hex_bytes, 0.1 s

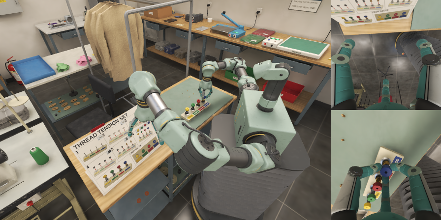R 271 772 1026, 0 100 0, 60 0 -80, 22, tips 0 -19 146, 16 10 146, -16 8 146. L -83 539 486, 0 100 0, 33 0 94, 142, tips 0 82 147, 71 -41 147, -71 -41 147. Base. Camera 1664, -2 66 75, 100 3 0

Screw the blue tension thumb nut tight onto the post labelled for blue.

8047FB8017FF7FFAA1F3E80080080080080080080D8147F8800800800800800800000800800800800800800800800800800800800
